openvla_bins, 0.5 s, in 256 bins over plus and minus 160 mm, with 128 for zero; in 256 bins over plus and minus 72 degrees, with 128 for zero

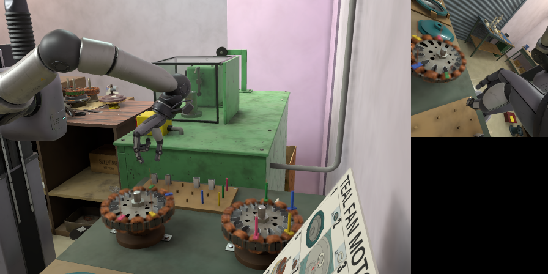R -145 55 908, 8 99 14, -94 12 -33, 15, tips 12 20 105, 13 58 105, 6 37 62, -8 34 55. Base. Camera 449, -3 -95 -31

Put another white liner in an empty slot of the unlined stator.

147 147 195 127 64 107 48 128 128 128 128 128 128 128 128 128 128 128 128 128 128 128
